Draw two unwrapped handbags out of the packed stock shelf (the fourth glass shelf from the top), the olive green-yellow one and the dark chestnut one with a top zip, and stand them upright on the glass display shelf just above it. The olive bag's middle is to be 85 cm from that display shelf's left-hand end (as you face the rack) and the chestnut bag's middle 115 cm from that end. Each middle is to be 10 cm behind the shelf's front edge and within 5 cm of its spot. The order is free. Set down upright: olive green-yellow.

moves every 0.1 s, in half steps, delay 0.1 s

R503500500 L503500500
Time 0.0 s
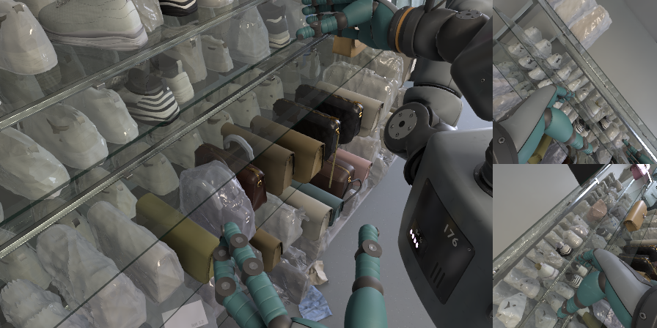C542 R521562395403519518518500598096t515488623i521606624m504606625r487607622l472604602e594558417 L509570297493493600599510507096t515512623i521394624m504394625r487393622l472396602e558635226

R501510502493498495500
R497526503483496485500
R493542503474494477500
R491556502469492471500
R492566499462490466500
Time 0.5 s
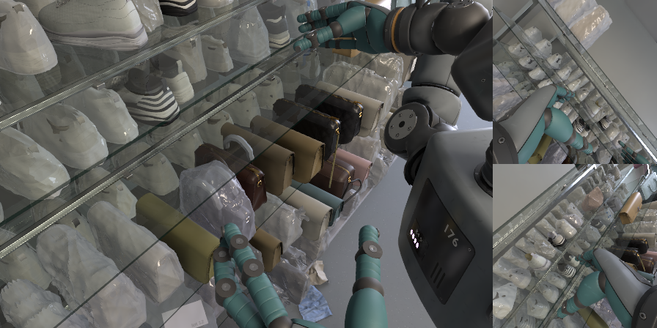C542 R519569395406533511515512598096t515488623i521606624m504606625r487607622l472604602e592559419 L509570297493493600599510507096t515512623i521394624m504394625r487393622l472396602e558635226

R493574495457488460500
R498580491455488457500e478526530
R502582486455490457500e479526528
R505580481455490457500
R507578477454490455500
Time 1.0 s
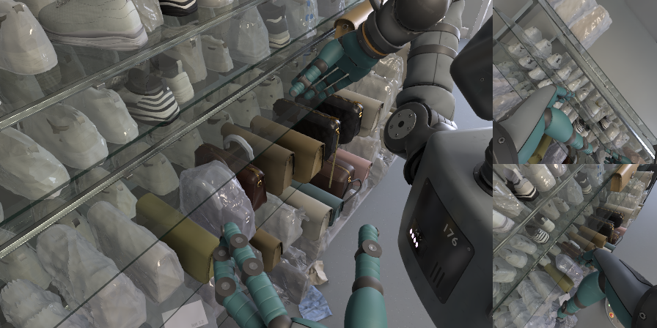C542 R519592391426564481517545587096t515488623i521606624m504606625r487607622l472604602e585566428 L509570297493493600599510507096t515512623i521394624m504394625r487393622l472396602e558635226

R510574471455492454500
R513570469456492455500
R516564466456492455500
R520560464455494454500
R521554462457496453500
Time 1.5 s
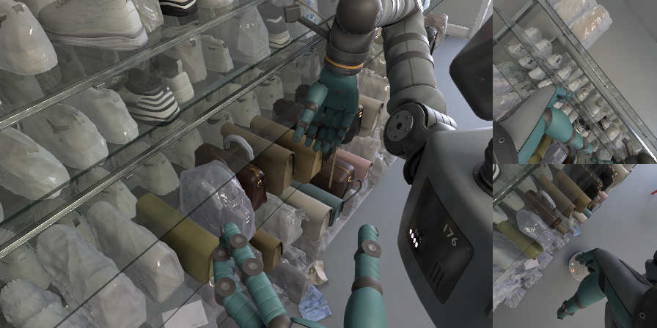C542 R523612381459573446536568564096t515488623i521606624m504606625r487607622l472604602e572578438 L509570297493494600599510507096t515512623i521394624m504394625r487393622l472396602e558635226

R523548461458496454500
R521542462458496454500
R521536462456496455500
R519532467456496455500e442644495
R518528468456496451500
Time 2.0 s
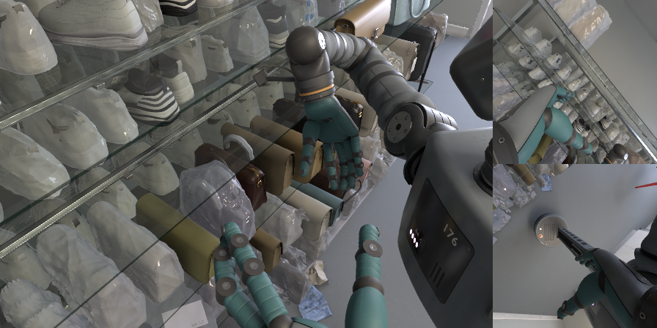C542 R529623369491555417564567538096t515488623i521606624m504606625r487607622l472604602e557603442 L509570297493494600599510507096t515512623i521394624m504394625r487393622l472396602e558635226

R517524471456498451500
R516520472456500455500
R514518476456500455500
R512516480456500455500
R509514480456500455500
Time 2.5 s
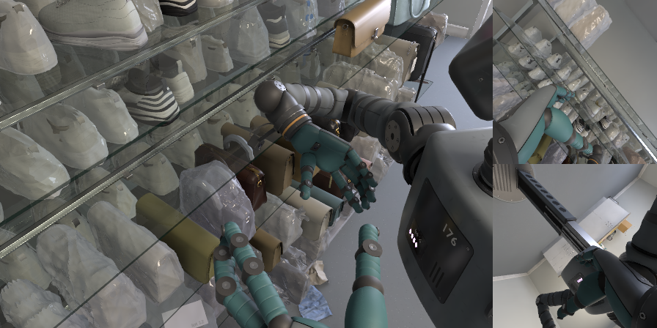C542 R533628361509515401590542514096t515488623i521606624m504606625r487607622l472604602e556631437 L509570297493494600599510507096t515512623i521394624m504394625r487393622l472396602e558635226

R508512481456502455500
R507508484456502455500
R506504485456502455500
R504502486455502457500
R501500489455502457500
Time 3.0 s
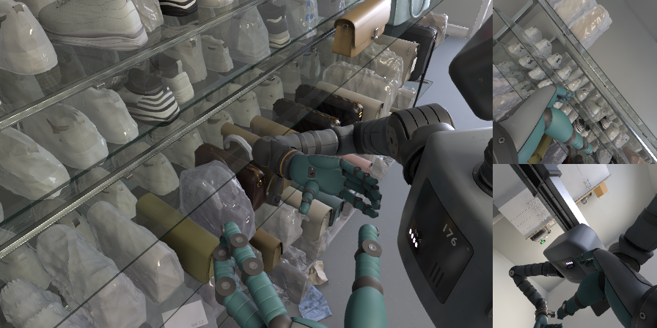C542 R534628356504469405600504503096t515488623i521606624m504606625r487607622l472604602e565647428 L509570297493494600599510507096t515512623i521394624m504394625r487393622l472396602e558635226

R496500495455502457500t500501500i500499500m500499500r500499500
R492500499453504458500
R487502503453504458500t500504501i500498501m500499500r500499500l500499500
R482504507453502458500t500502501i500498501m500497500r500497500l500498501
R478508510452502459500t500500501i500499500m500499500r500499500l500499501
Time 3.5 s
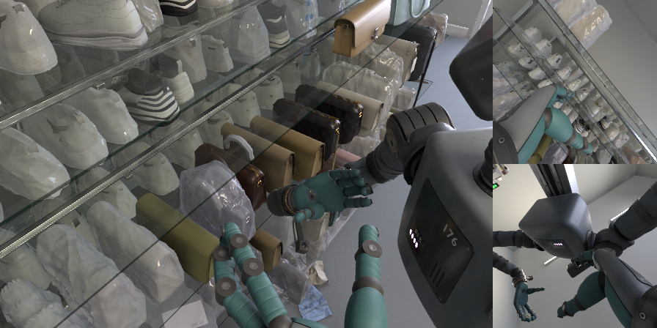C542 R531627357481434428593465507096t515490624i521604625m504605625r488605622l472603603e574659416 L509570297493494600599510507096t515512623i521394624m504394625r487393622l472396602e558635226

R473512514453504461500t500500501i500499500m500498500r500498500l500498502
R469518519451504462500t500499500r500501500l500499500
R466522522450504463500t500501500r500499500
R465528523450506463500l500501500
R465534523448506465500i500503499m500499500
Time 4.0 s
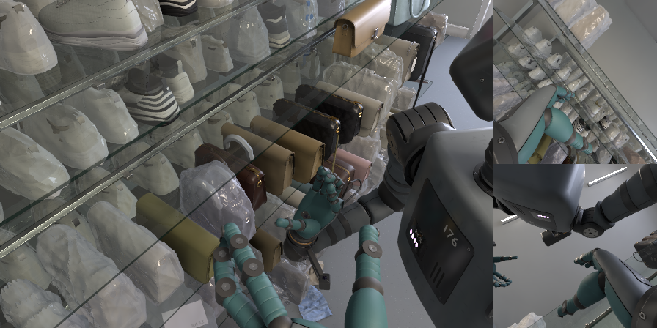C542 R521631363452420464576441528095t515491624i521599626m504603625r488604622l472602603e580666401 L509570297493493600599510507096t515512623i521394624m504394625r487393622l472396602e558635226

R466540522447506466500
R465546520447506466500t500501500m500499500r500499500l500499501
R465550518447506466500m500499500
R467554516447506469500i500504499l500501500
R467560514447508469500t500502501i500505499r500499500l500499500 L503498503
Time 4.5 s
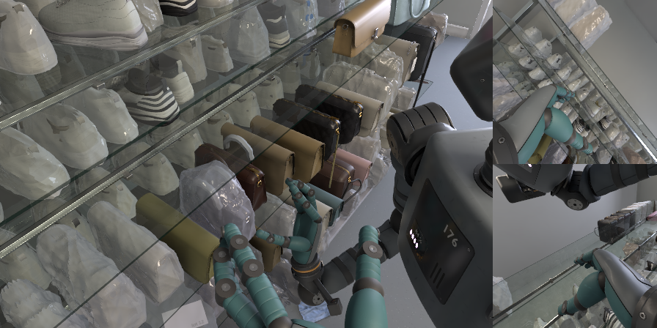C542 R510644370426433506558441556093t515492624i521598626m504602625r488602622l472601604e583670384 L509570297493493600599510507096t515512623i521394624m504394625r487393622l472396602e558635226

R469564512445508470500t500501500i500503499e493502447
R471568508445508470500t500502500r500499500l500499501e481504467
R473572504446508471500t500507501m500498500r500499500e471506480
R476570502449508475500t499500500r500499500l500501500e468504482
R479564499453508476500t500502501m500499500r500499500l500499501e469502484
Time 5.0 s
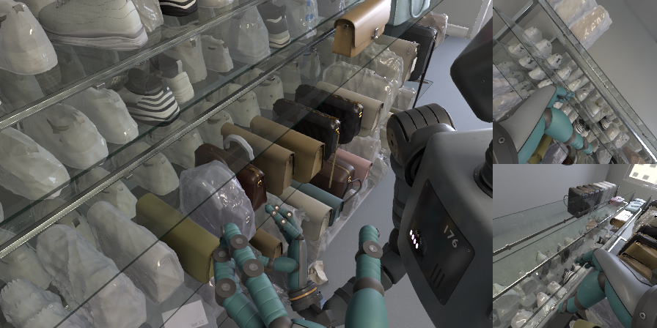C542 R500664373414467539550462578088t515497625i521599626m504601625r488601622l472601604e579672371 L509570297493493600599510507096t515512623i521394624m504394625r487393622l472396602e558634226

R483556498461508480500t500505501i500501500m500499500e470502485
R486548498468506482500t500499500i500500499r500499500e474502487
R489540499472506487500e477500490
R492536496476506489500t500497499i500502499m500499500e478500492
R492532496478504489500t500498499i500501499e479500496 L503500503
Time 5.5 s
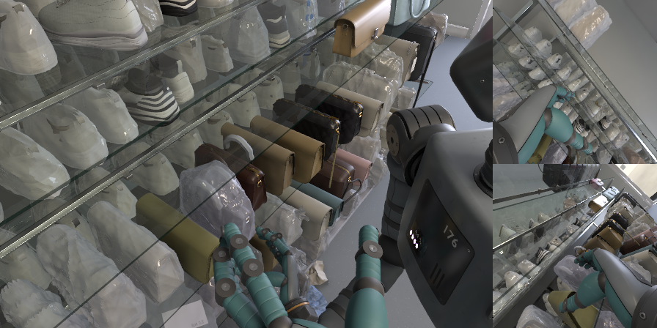C542 R496679372414495550550481584088t515496625i521599626m504600625r488600622l472600605e572672368 L509570297493493600599510507096t515512623i521394624m504394625r487393622l472396602e558634226

R493528498481504489500l500501499e479500499
R494526499482504491500t500499500i500499500l501499500e477500500
R496526498481504492500e478500502
R495526497481504492500l501497502e479500499
R495526497484504493500i500499500l500500501e479498499
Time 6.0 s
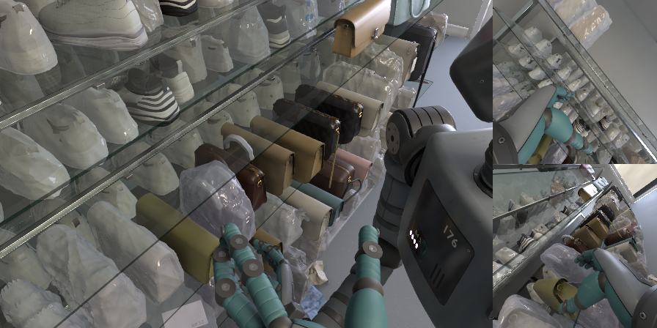C542 R494687371416512553552492585090t515495624i521599625m504599625r488600622l472599605e566672368 L509570297493493600599510507096t515512623i521394624m504394625r487393622l472396602e558634226

R495524497484504493500t500501500r500499500l500499501e482498497
R495522497484504493500l500501500e486498496
R497516497488502494500e490498498
R500508500e493498501
hold
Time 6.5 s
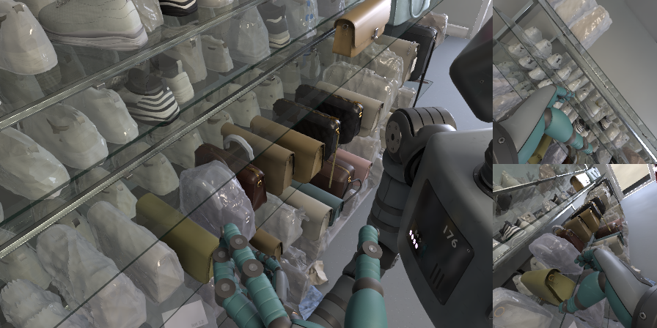C542 R492694369419524553554500584088t515496625i521598625m504599625r488599622l473598606e562672367 L509570297493493600599510507096t515512623i521394624m504394625r487393622l472396602e558634226

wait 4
R503500503
hold
R503498503
hold
hold
R483508514502508506500
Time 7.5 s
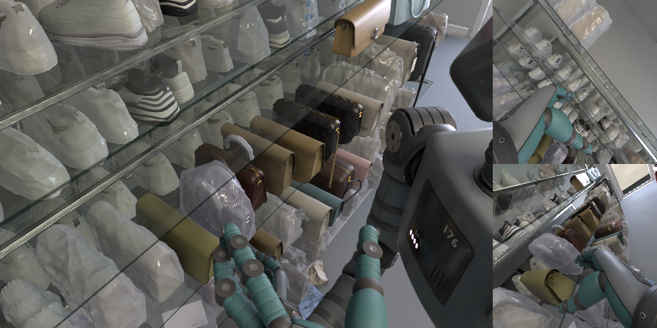C542 R493694369419524553554500584088t515496625i521598625m504599625r488599622l473597606e562672367 L509570297493493600599510507096t515512623i521394624m504394625r487393622l472396602e558635226

R463518527505516509500e445490485
R452518536505516509500e431486494
R450514540505512506500e434484504
R456508541503506503500e446486513
R462502536e463488514
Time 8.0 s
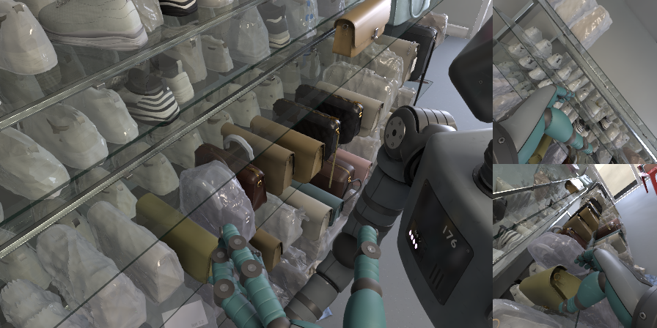C542 R482697378424516563563500577088t515496625i521598625m504599625r488599622l473597606e549669366 L508570297493493600599510507096t515512623i521394624m504394625r487393622l472396602e558634226

R468500531
R471502528
R474502526
R478500523
R479500519
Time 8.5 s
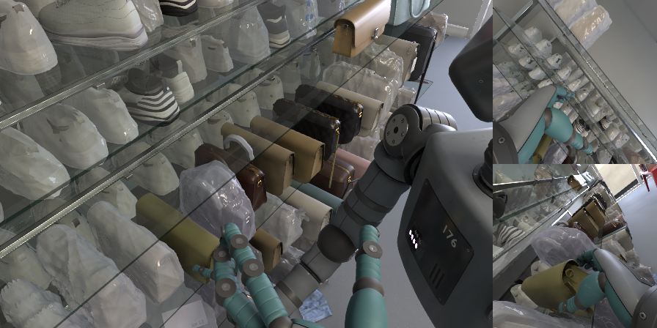C542 R473698385424516563564500577088t515496625i521598625m504599625r488599622l473597606e541667369 L509570297493493600599510507096t515512623i521394624m504394625r487393622l472396602e558635226

R483500517
R492500512
hold
hold
Rt500502500i500496500m500497500r500497500l500497501
Rt500504500i500494500m500495500r500495500l500495502
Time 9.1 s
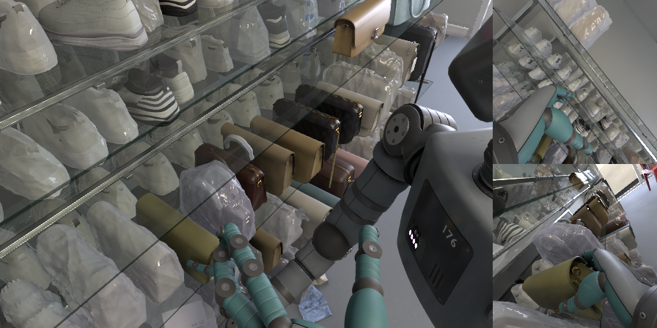C542 R470698388424516563563500577088t515496625i521598625m504599625r488599622l473597606e539666369 L509570297493493600599510507096t515512623i521394624m504394625r487393622l472396602e558635226

Rt500504500i500494500m500495500r500495500l499498501
Rt500499500i500494500m500495500r500495500l499502499
Ri500494500m500495500r500495500
Ri500494500m500495500r500495500
Ri500494500m500495500r500495500
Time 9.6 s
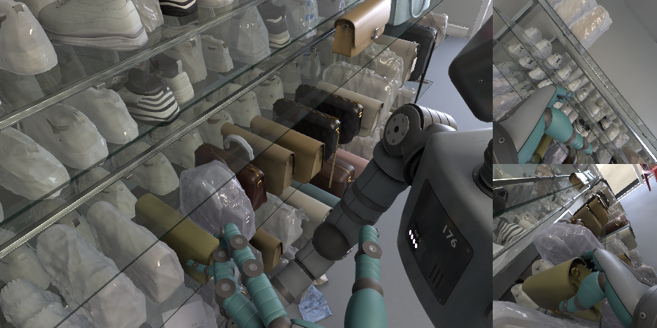C542 R470698388424516563563500577079t515496624i521589625m504592625r488592621l473593608e539666369 L509570297493493600599510507096t515512623i521394624m504394625r487393622l472396602e558635226

Ri500494500m500495500r500495500
Ri500495500m500495500r500495500
Ri500495500m500495500r500495500
Ri501495500m500495500r500495500
Ri501495500m500495500r500495500
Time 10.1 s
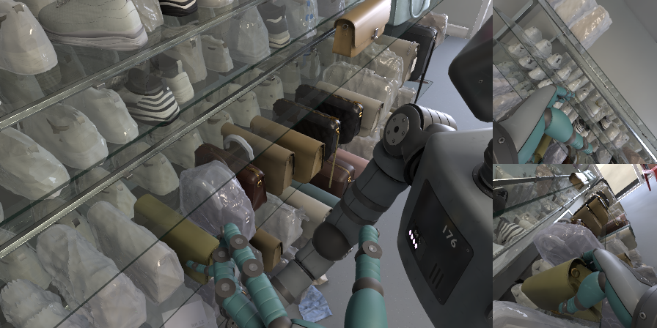C542 R470698388424516563563500577072t515495624i520580625m504584625r488584621l473593608e539666369 L509570297493493600599510507096t515512623i521394624m504394625r487393622l472396602e558635226

Rt500501500i500495500m500495500r499500500
Ri500495500m500495500r500501500
Rt500508502i500498500m500499500r500499500l499498501
Rt500525502i500491499m500496499r500497500
Rt501539499i499484496m500492498r500495500l500497501
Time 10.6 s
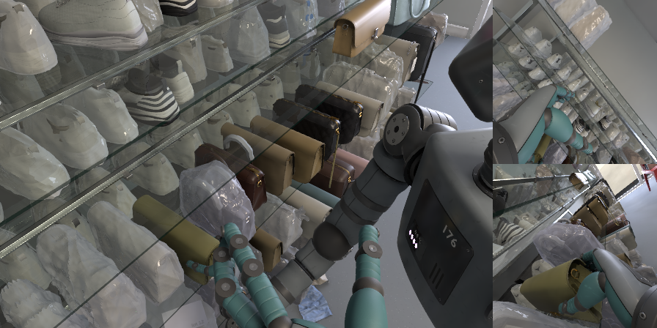C542 R470698388424516563564500577067t515495624i521576625m504579626r488583622l473592608e539666369 L509570297493493600599510507096t515512623i521394624m504394625r487393622l472396602e558635226

Rt502539497i499479495m500488497r500494499l500497501
R501498502t501537496i499478494m500486496r500493499l500496501
R503494503501500504500
R503486503505500509500m500487497
R501480502508500509500r501493499l500498501
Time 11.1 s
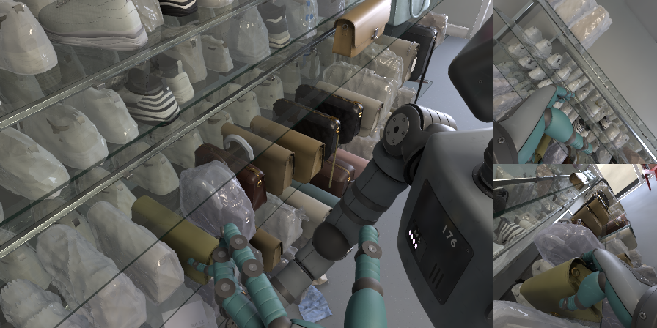C542 R470698388424515563563500577061t516501625i520575625m504579625r487582621l472589609e539666370 L509570297493493600599510507096t515512623i521394624m504394625r487393622l472396602e558635226

R503480500508500509500
R503486500
R503492503
Ri501480495m501489497l500498501
R501496502501500504500
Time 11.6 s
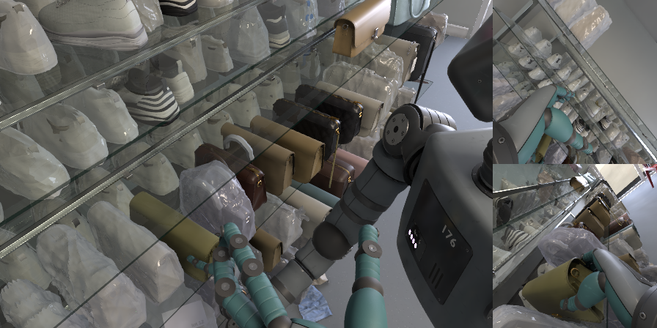C542 R470694388423509563563500577061t515501625i520574625m504578625r487582621l473590609e539666370 L509570297493493600599510507096t515512623i521394624m504394625r487393622l472396602e558635226

hold
hold
hold
R504498502503500503500
R507496499505500506500
R512494493510500510500
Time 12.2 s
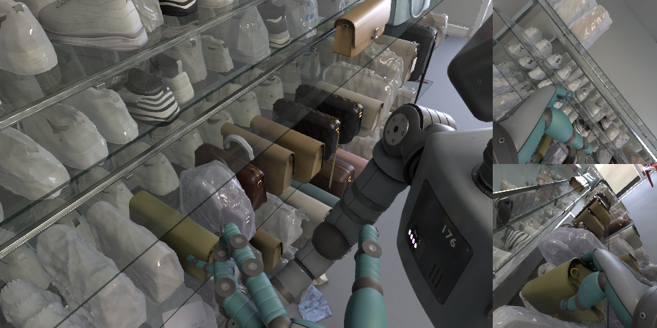C542 R470694388423508563563500577061t515501625i521574625m504578625r488582621l473591609e539666370 L509570297493493600599510507096t515512623i521394624m504394625r487393622l472396602e558635226

R530494486512500511500
R554494477510500510500
R574498474507496505500
R582498478503492503500e577526513
R583498482503488503500e587524512
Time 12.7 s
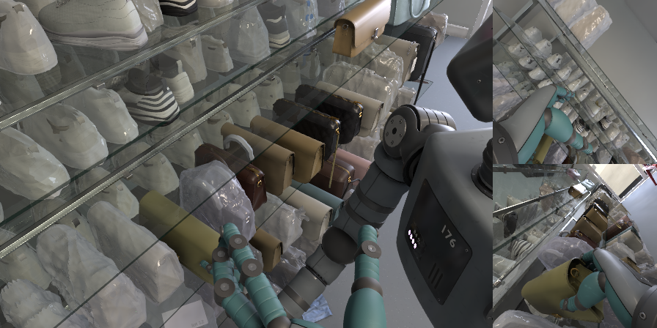C542 R480693383422500563563498578061t515501625i521574625m504578625r488582621l473591609e546668369 L509570297493493600599510507096t515512623i521394624m504394625r487393622l472396602e558635226

R583498479503484503500e587516515
R583498479501482502500e588510517
R583498482500478503500e594502514
R585498491501476504500e602494521
R588498498504472505500
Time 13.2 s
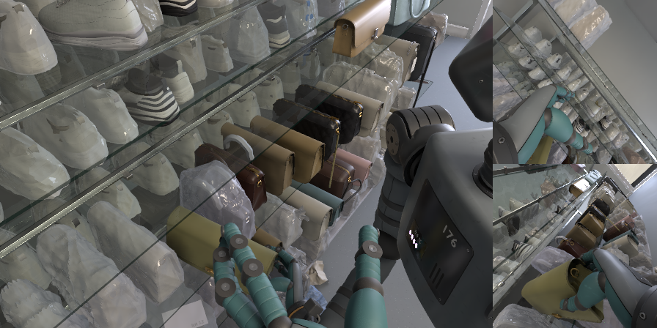C542 R502693376413501549549498587061t515501625i521574625m504578625r488582621l473591609e572672374 L509570297493493600599510507096t515512623i521394624m504394625r487393622l472396602e558635226

R583498505503468503500
R573496511500466503500
R554494513501466504500i500481495r500494500l498498501
R532490508503466503500e540470555
R508486501501466502500e528474547
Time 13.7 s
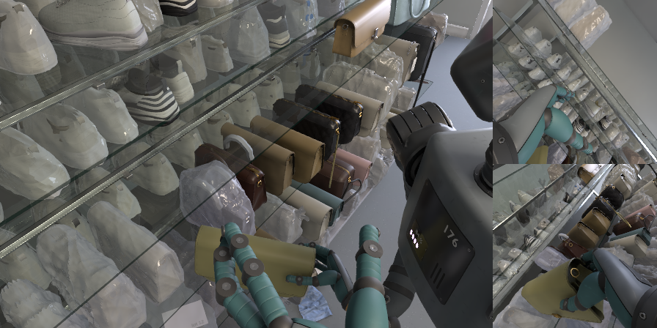C542 R522693376402500521521498598061t515501625i521574625m504578625r488582621l473591609e593666389 L509570297493493600599510507096t515512623i521394624m504394625r487393622l472396602e558635226

R489482493500466503500
R472476484501464504500
R454468478501464504500
R440458476500466503500
R430446474500468503500
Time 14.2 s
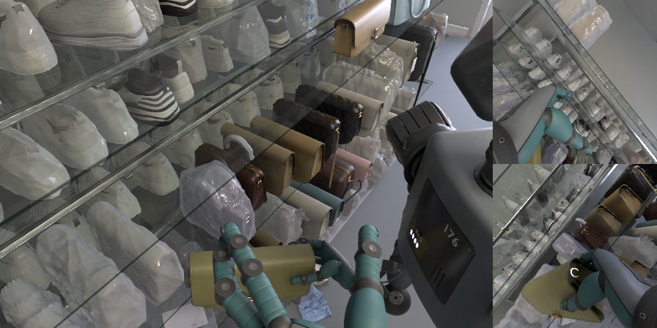C542 R517687372401500487487497599061t515501625i521574625m504578625r487582621l472591609e595661402 L509570297493493600599510507096t515512623i521394624m504394625r487393622l472396602e558635226

R426436475500470503500
R429430475500472503500
R430426477500474503500e452494533
R432424476498476501500e449494529
R434422476498476501500e449496523
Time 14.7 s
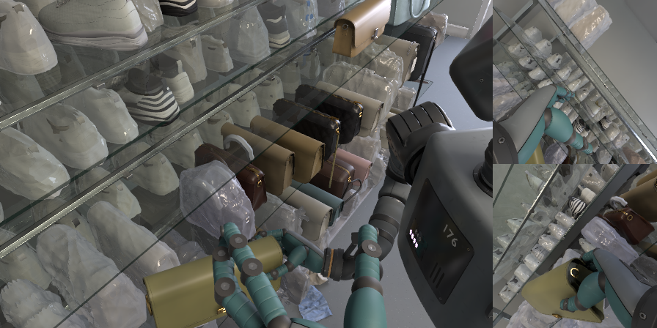C542 R498670363408500460460497592061t515501625i521574625m504578625r487582621l472591609e584659413 L509570297493493600599510507096t515512623i521394624m504394625r487393622l472396602e558635226

R438418478500478503500e448496519
R441416478500478503500e443496515
R443414477497478503500e435494511
R444412478497480503500e426490511
R444410481498482501500e419482511
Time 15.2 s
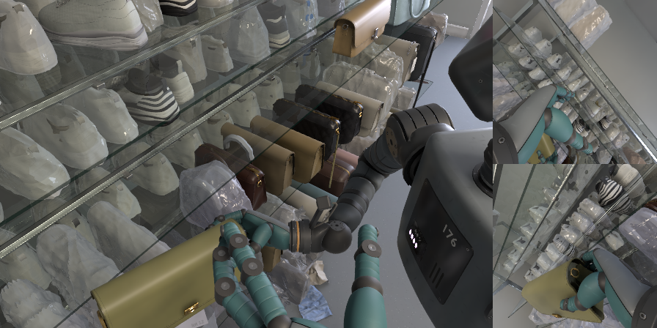C542 R481649356419501441441497581061t515501625i521574625m504578625r487582621l472591609e569658418 L509570297493493600599510507096t515512623i521394624m504394625r487393622l472396602e558635226

R447408489498482501500e413468516
R452406498497484503500e421460520
R455414518
R457432542498502501500
R459456567498512501500
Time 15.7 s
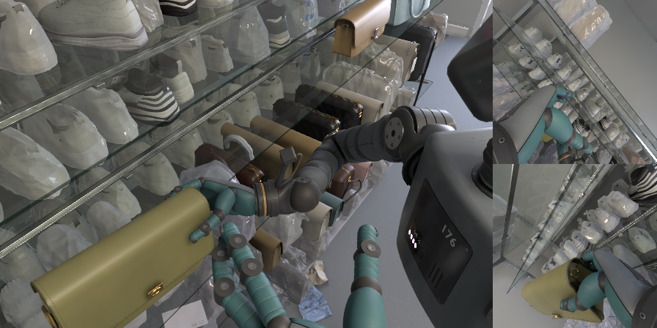C542 R467625353429501430430497571061t515501625i521574625m504578625r487582621l472591609e548648424 L508570297493493600599510507096t515512623i521394624m504394625r487393622l472396602e558635226

R460476584497520503500
R460490591498522504500
R463500591498522501500
R465510584500522500500
R472516574500520500500
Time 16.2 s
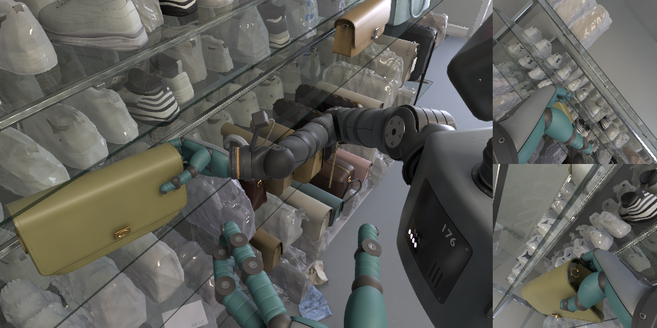C542 R455619375419501442442497581061t515501625i521574625m504578625r487582621l472591609e549638432 L509570298493494600599510507096t515512623i521394624m504394625r487393622l472396602e558635226

R481520556500516500500
R489520540500512500500
R496516524500508500500
R502506512
R503498503498502501500
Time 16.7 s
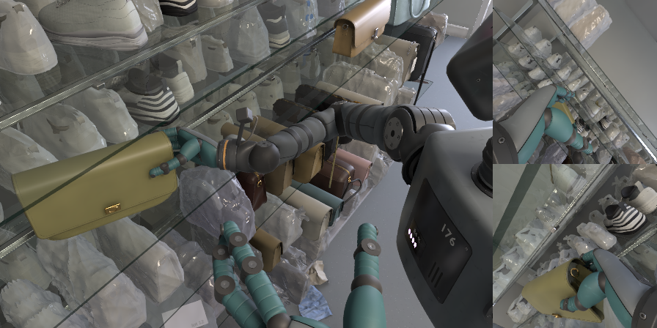C542 R449625390412504453453496588061t515501625i521574625m504578625r487582621l472591609e552636433 L508570298493494600599510507096t515512623i521394624m504394625r487393622l472396602e558635226

R503496500497502503500
hold
R503496497497500503500
Rt501537497m500490498l500498501
hold
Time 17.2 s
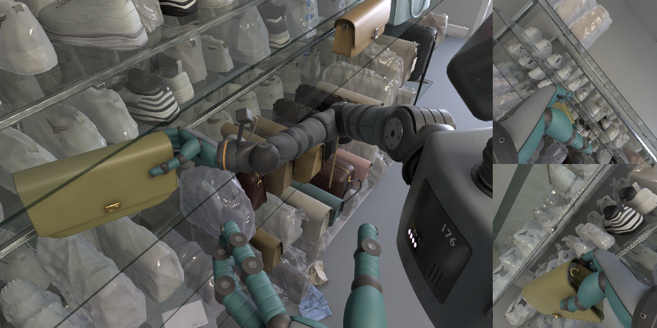C542 R449625391411504454454497589061t515501625i521574625m504578625r487582621l472591609e552637433 L509570298493494600599510507096t515512623i521394624m504394625r487393622l472396602e558635226

R503498500
hold
Re492484506
Re486464514
Re486460514
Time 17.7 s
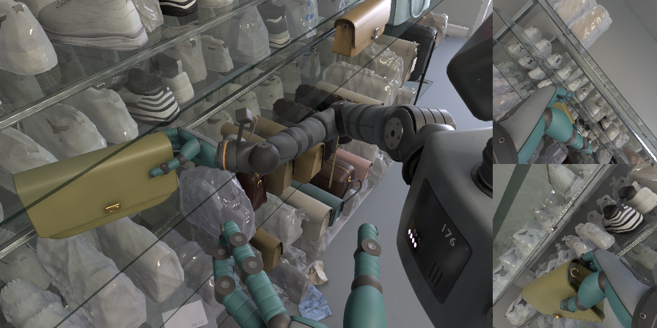C542 R449625391411503454454497589061t514501625i521574625m504579625r487582622l473591609e551635434 L509570298493494600599510507096t515512623i521394624m504394625r487393622l472396602e558635226

Rl498497501e488466510
Re488470507
Re488470507
Re488474504
R503496500e490478503
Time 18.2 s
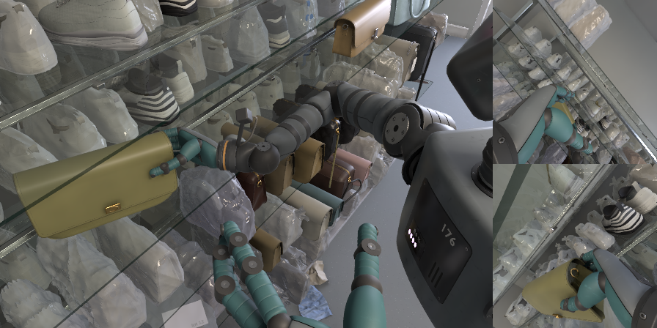C542 R449625390412503454453497588061t514501625i520574625m504579625r487582622l473590609e548624437 L509570298493494600599510507096t515512623i521394624m504394625r487393622l472396602e558635226

Re491482502
Re490482500
Re490482500
R502500499498500501500
R500504500499500498500
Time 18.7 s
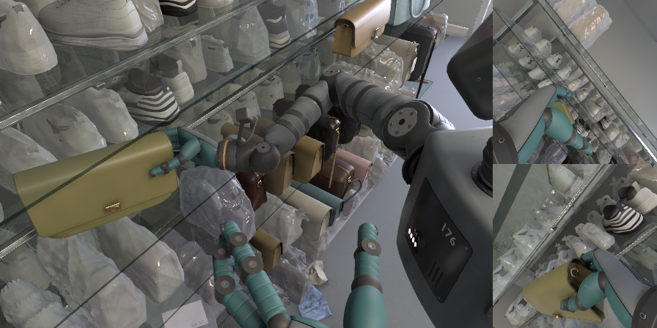C542 R449625391412503453453497588061t514501625i520574625m504579625r487582622l473590609e546618438 L509570298493494600599510507096t515512623i521394624m504394625r487393622l472396602e558635226

R499506498499500496500t503537497l498498501
R499506498500500497500
R497506497500500497500
R497506497500500497500
R499506496500500497500e485486497
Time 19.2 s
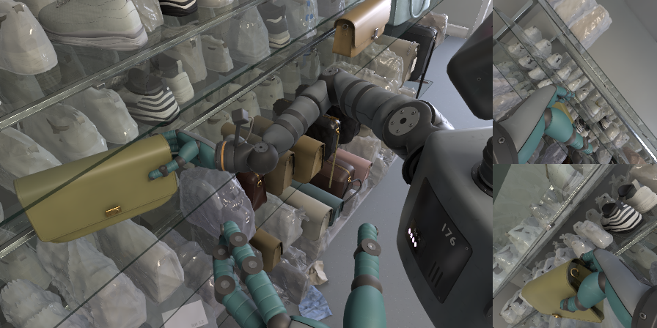C542 R448628390412508454453499588061t515501625i520574625m504579625r487582622l472591609e546618438 L509570298493494600599510507096t515512623i521394624m504394625r487393622l472396602e558635226

R500506497500500497500e484474500
R501504502e489482499
R503504500l499498500e493496498
R503504500e496502498
R503504500e499508498
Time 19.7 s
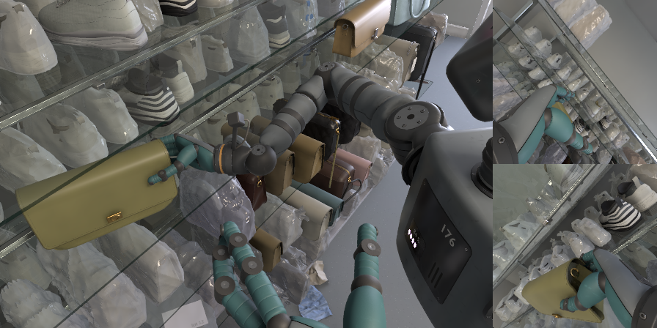C542 R447630390412511454453499588061t515501625i520574625m504579625r487582622l472591609e544614438 L508570298493494600599510507096t515512623i521394624m504394625r487393622l472396602e558635226

R502506499498500501500
R502506499
R503508497
R503510500
R501498502498500501500t499537497l499500500
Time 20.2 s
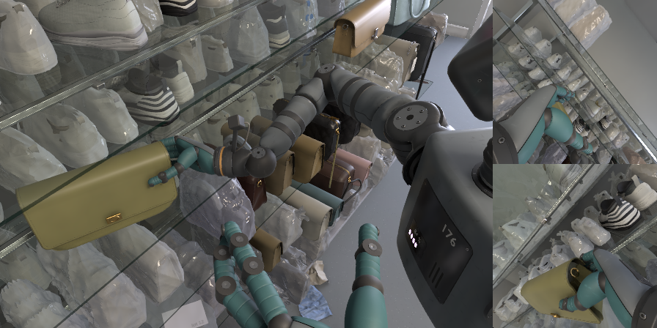C542 R447632390412511454453499588061t517500625i521574625m504578625r487581622l472590609e543615438 L509570297493494600599510507096t515512623i521394624m504394625r487393622l472396602e558634226

hold
hold
R504498502t498537497l500499500
hold
hold
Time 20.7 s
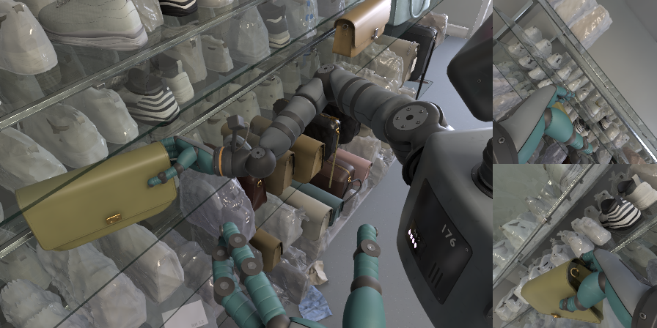C542 R447632390412511453453499588061t516500625i521574625m504578625r487581622l472590609e543615438 L508570297493493600599510507096t515512623i521394624m504394625r487393622l472396602e558635226

R503500500500500500500t498526499i500487497m500493498r500496500
Rt499508501i500496500m500498500r500499500l499500500
Rt500499500i500501500m500501500r500501500l500501500
R504500502i500502500m500502500r500502500l500502499
Rt500499501i500502500m500502500r500502500l500503499
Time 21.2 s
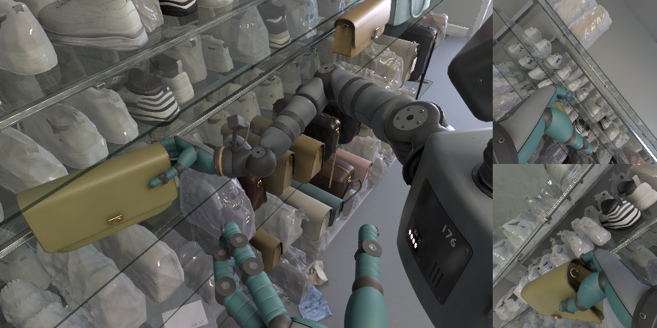C542 R447632390412511453453499588064t516498624i521575625m504579626r487582622l473591609e543615438 L509570297493493600599510507096t515512623i521394624m504394625r487393622l472396602e558635226

Ri500502500m500503500r500503500l499503499
Rt500495500i500509500m500508500r500508500l500505498
Rt500491497i500521499m500520499r500514500l500508496
Rt500490497i500523499m500517500r500513500l500506497
Ri500514500m500510500r500509500l500503499
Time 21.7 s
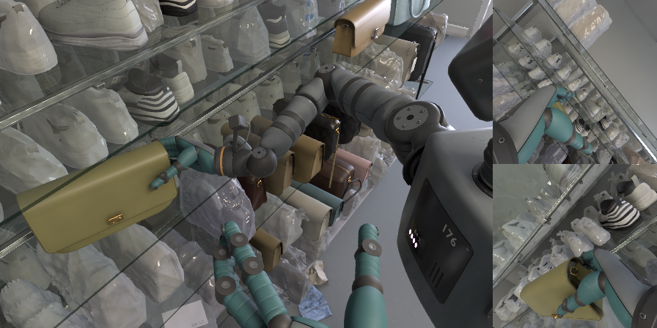C542 R447632390412511454453499588089t516489623i521591625m504594626r487594622l473598606e544615438 L509570297493494600599510507096t515512623i521394624m504394625r487393622l472396602e558635226

R507498502t500496499l499502499
R526496513500500500500t499501500
R548496525t499505502m500501500r500501500
R569496532t500508503
R579498529501504502500t500505502i500499500
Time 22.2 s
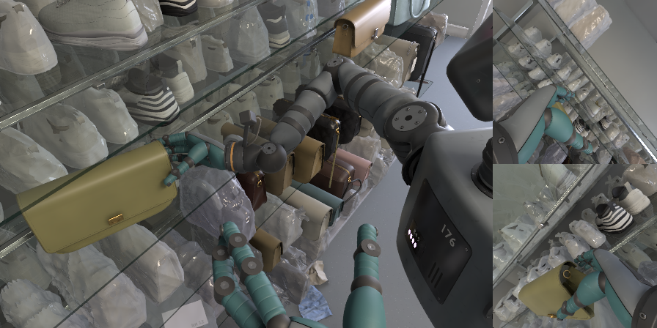C542 R454631394412511454453499588096t515488623i521600626m504600626r487600622l472600605e549613440 L509570297493494600599510507096t515512623i521394624m504394625r487393622l472396602e558635226

R565506504505514506500t500507502i500496501m500498500
R546514481510526512500t500502501i500501500m500501500r500501500l500501500
R540520463510532515500
R543520458508532514500t500498499
R545516461509528511500
